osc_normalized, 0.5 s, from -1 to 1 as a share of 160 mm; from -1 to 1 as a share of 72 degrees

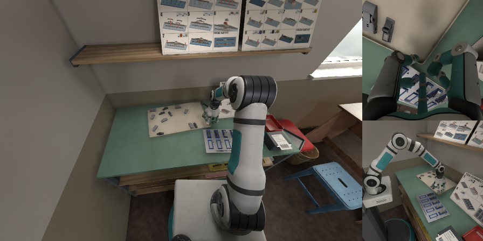R 637 -33 68, 5 -1 -100, -16 -99 0, 37, tips 0 -26 147, 25 -8 108, 15 21 147, -16 21 146, -25 -9 108. Base. Camera 20 187 794, 64 1 -77, 1 -100 0

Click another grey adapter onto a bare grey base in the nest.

[0.518, 0.622, -0.002, 0.006, 0.032, -0.150, 0.54, 0.000, 0.000, 0.000, 0.000, 0.000, 0.000, 0.000, 0.000, 0.000, 0.000, 0.000, 0.000, 0.000, 0.000, 0.000, 0.000, 0.000, 0.000]
